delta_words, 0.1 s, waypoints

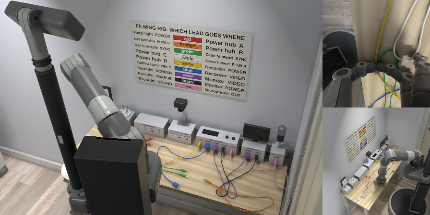R -237 1301 1266, 10 99 1, 42 -5 90, 0, tips 0 -11 159, 30 105 172, 0 9 161, -30 101 174. Base. Camera 1312, -3 59 81, 100 6 0

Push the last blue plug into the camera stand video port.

R left 1 down 2 near 1 tipaway 0 open 19t500483508i500510493m500519509r500515490 B500500500
